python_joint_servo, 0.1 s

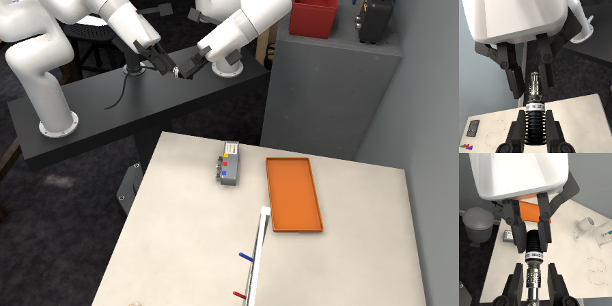R joints 10 -53 37 155 36 22 -42, 366 -48 297, 70 37 -61, 69 -56 45, 30. L joints 14 -14 6 127 65 69 -155, 407 7 291, -13 -84 -53, -58 49 -65, 24. Camera 1081 -305 856, -53 35 -77, 51 86 4
right.servo_j([0.169, -0.927, 0.645, 2.704, 0.627, 0.378, -0.734])
right.gripper.move(0.030)
left.servo_j([0.238, -0.245, 0.109, 2.222, 1.128, 1.210, -2.703])
left.gripper.move(0.024)

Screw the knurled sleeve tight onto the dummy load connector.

right.servo_j([0.092, -1.011, 0.812, 2.758, 0.549, 0.277, -0.713])
right.gripper.move(0.000)
left.servo_j([0.238, -0.246, 0.109, 2.224, 1.130, 1.210, -2.704])
left.gripper.move(0.000)
